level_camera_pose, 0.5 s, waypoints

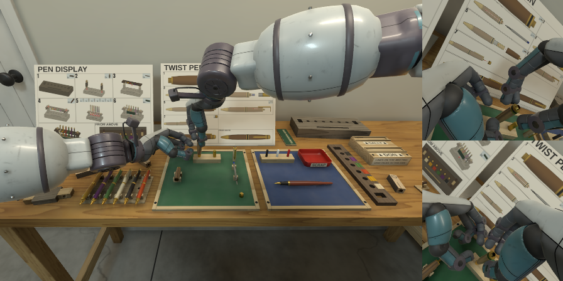R -35 327 535, 2 100 0, -32 1 95, 21, tips 21 38 153, 34 79 155, 9 79 155. L -60 375 541, 91 41 7, 12 -10 -99, 13, tips 24 -34 134, 26 -81 136, 8 -54 93. Base. Head 0 32. Camera 420, 0 53 84, 100 0 0
R491582384502600500468501595021t500500500i500500500m500500500 L485594385591541507512490401013t500500500i500500500m500500500 B500500500 E500500

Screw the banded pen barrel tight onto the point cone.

R492582384501600500414501552021t500501500 L485594385591540507512490401013i500501500m500500499
